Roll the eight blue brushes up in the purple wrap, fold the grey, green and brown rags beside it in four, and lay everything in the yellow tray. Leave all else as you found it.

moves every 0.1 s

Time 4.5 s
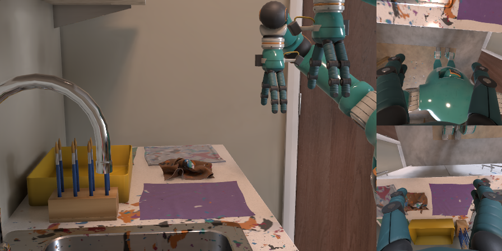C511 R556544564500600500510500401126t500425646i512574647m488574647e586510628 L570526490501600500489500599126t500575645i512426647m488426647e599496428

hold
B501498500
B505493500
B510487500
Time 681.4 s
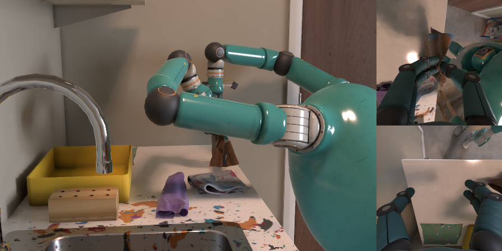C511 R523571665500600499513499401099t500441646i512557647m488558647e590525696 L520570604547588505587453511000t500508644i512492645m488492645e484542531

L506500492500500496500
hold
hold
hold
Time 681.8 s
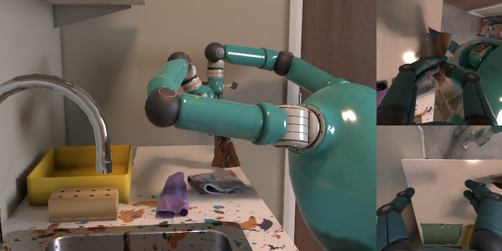C511 R523571666500600499513499401099t500441646i512557647m488558647e590525696 L522570602550586506586450511000t500508644i512492645m488492645e485542528

hold
hold
hold
hold
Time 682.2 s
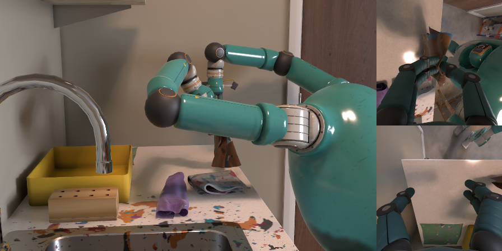C511 R523571666500600499513499401099t500441646i512557647m488558647e590525696 L522570602550586505586450511000t500508644i512492645m488492645e485542528

hold
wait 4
L500505499501500499500
L499509498501500498500
L498512497501499497500
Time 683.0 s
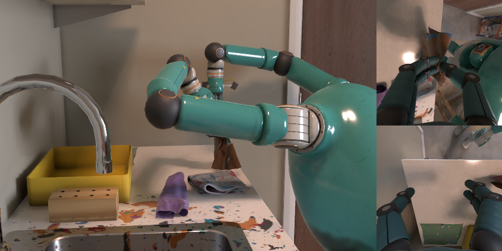C511 R523571666500600499514499401099t500441646i512557647m488558647e590525696 L522572602551586506585448511000t500508644i512492645m488492645e485543527

L498513498501499496500
L497512500
L495510502500500498500
L493508504500500498500
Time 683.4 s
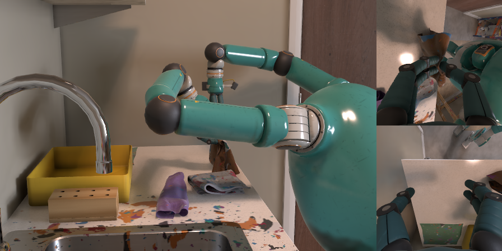C511 R523571665500600499513499401099t500441646i512557647m488558647e590525696 L520577602555583507583445511000t500508644i512492645m488492645e485546525

L493508505500500498500
L493507506
L492507506500500499500
L492508505500500498500
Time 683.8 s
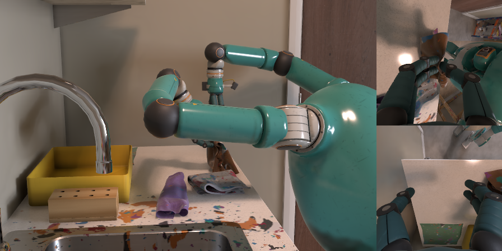C511 R523571666500600499513499401099t500441646i512557647m488558647e590525696 L517581604557582507581443511000t500508644i512492645m488492645e484549527

L491508504
L491508503501500499500e500500501
L491508503501500498500e500500500
L491508502e499504502
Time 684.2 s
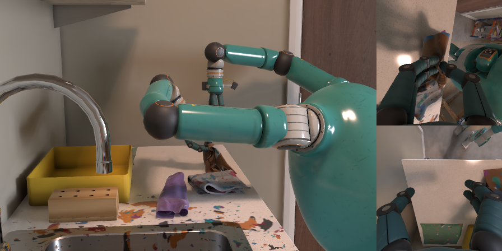C511 R523571666500600499513499401099t500441646i512557647m488558647e590525696 L513584606559580508580440510000t500508644i512492645m488492645e484550528

L490509502500500499500
L490508502500500498500
L490507501
L490509501500500498500
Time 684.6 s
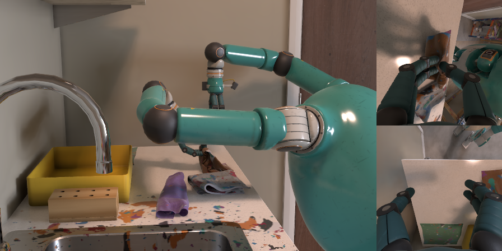C511 R523571666500600499513499401099t500441646i512557647m488558647e590525696 L509588606561579508578438510000t500508644i512492645m488492645e483552529

L489509501
L489508501500500498500
L490507500
L489508499501500499500
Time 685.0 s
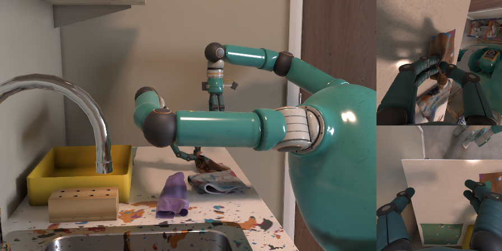C511 R523571666500600499513499401099t500441646i512557647m488558647e590525696 L504591607563577508576436510000t500508644i512492645m488492645e483555530

L488508499501500498500
L488508499500500498500
L487507499500500498500
L487507498
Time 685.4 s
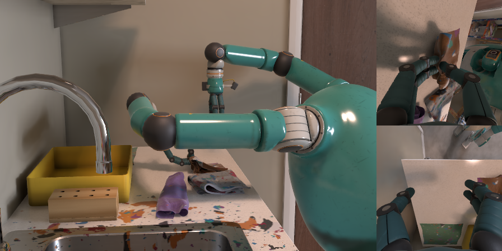C511 R523571666500600499513499401099t500441646i512557647m488558647e590525696 L499595606566575509574434510000t500508644i512492645m488492645e483557530

L489507498500500499500
L491505498500500499500i500505498
L492504499500500499500
hold
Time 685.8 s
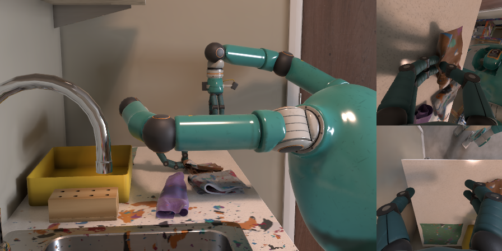C511 R523571665500600499513499401099t500441646i512557647m488558647e590525696 L494597605567574509573432510000t500508644i512492645m488492645e483559531

L499501500
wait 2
L501499500t500494498i500504499m500504499
L502498501t500500499i500499500m500499500
L503497501t500508501i500492501m500493501
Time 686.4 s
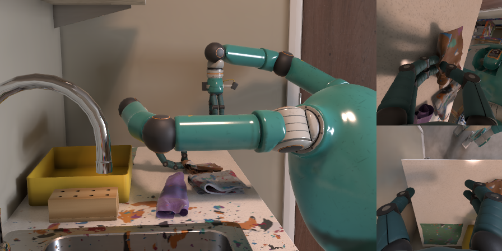C511 R523571666500600499513499401099t500441646i512557647m488558647e590525696 L495597605567574509573432510000t500509644i512491645m488492645e483559531

L503497501i500493501m500493501
L501497500t500513502i500488501m500488501
L500497500t500506501i500495500m500494500
L500497500500500499500t500510500i500490500m500490500
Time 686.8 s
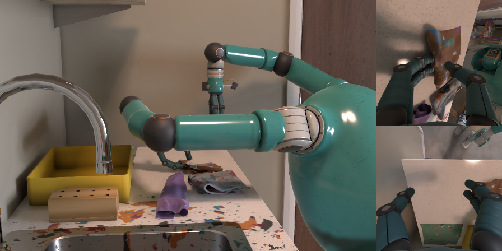C511 R523571666500600499513499401099t500441646i512557647m488558647e590526696 L495596606567574509573432510022t500520645i512481646m488481646e483558531

L499497500t500507500
L497497499
L494498499
L491498499
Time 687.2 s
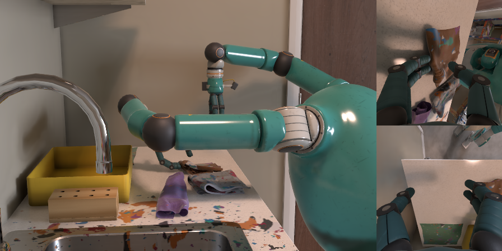C511 R523571666500600499513499401099t500441646i512557647m488558647e590525696 L494594605568573509572432510035t500527645i512474646m488475646e483558532

L491496499
L491493499
L492489499
L494486499
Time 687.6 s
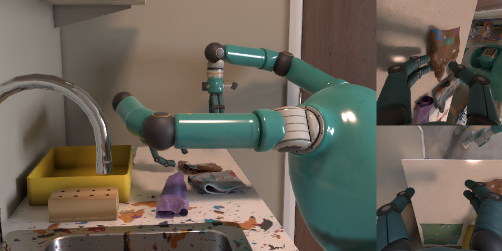C511 R523571666500600499513499401099t500441646i512557647m488558647e590526696 L490591605568573509572432510036t500527645i512474646m488474646e482557533

L496484499500500501500t500505500i500496500m500495500
L497486500499499504500t500507500i500493500m500493500
L498487500499498507500
L499487499499498510500e502485494
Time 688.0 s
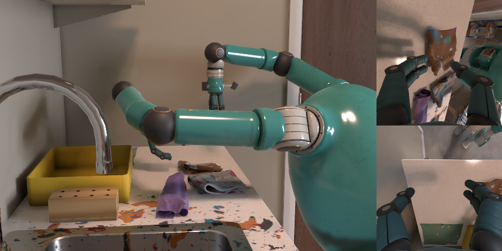C511 R523571666500600499513499401099t500441646i512557647m488558647e590525696 L488585605563577509576436511047t500533645i512469647m488469646e483553533

L499485499498497512500e503482493
L499484499498496513500
L499486500498496512500
L500489499497494511500
